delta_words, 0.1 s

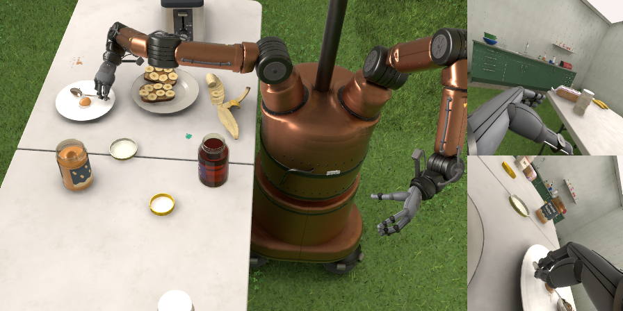R -396 1365 1460, -18 96 -22, -33 -27 -90, 0, tips 13 35 104, 20 43 105, 6 44 105, -8 36 47. L 394 1163 850, -94 35 -2, 0 5 100, 81, tips 13 10 103, 18 -89 104, 3 -89 105, -11 -90 102. Camera 1399, 2 75 66, 100 -3 0

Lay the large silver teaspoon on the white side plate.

R down 3t506536477i494478487m497482488r500500500 L right 0
